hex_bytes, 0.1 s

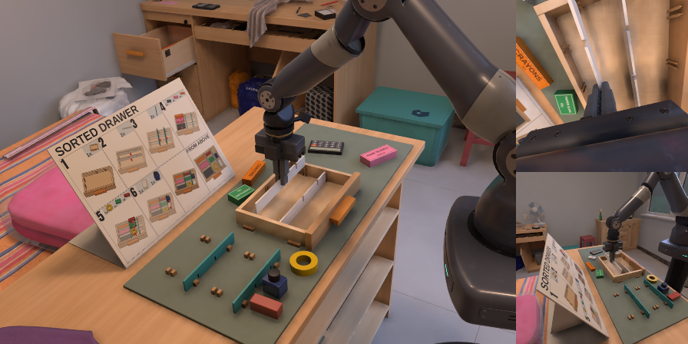R 12 667 1021, 0 100 0, 85 0 -53, 3. Base. Camera 741, -4 53 85, 100 7 0

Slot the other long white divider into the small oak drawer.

801805822800800800FF0800800800
